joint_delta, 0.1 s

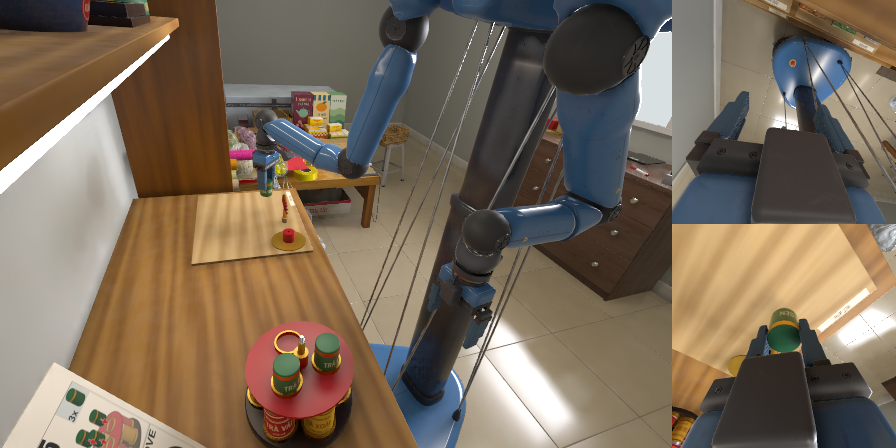R joints 54 8 99 0 -105 -7, 320 -554 117, 2 -4 -100, -74 -67 1, 42. L joints 0 -46 143 0 -97 0, 165 216 131, 0 0 -100, 0 -100 0, 94. Torso joints 807. Base. Camera 629 516 645, -42 -74 -53, -89 45 8

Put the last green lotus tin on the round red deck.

R445453591503466561489 L499500500500500501500 B500500500
